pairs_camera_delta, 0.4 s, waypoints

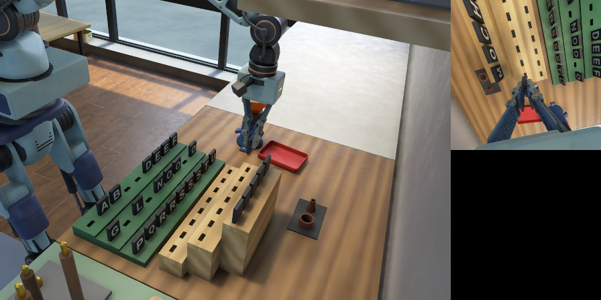R 66 -28 931, -9 81 58, -90 -31 29, 8. Base. Camera 714, 7 -81 -58

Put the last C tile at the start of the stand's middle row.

position x=+0 y=+7 z=+5 rotation rx=-0.2 ry=+0.6 rz=+0.2 grip=-8
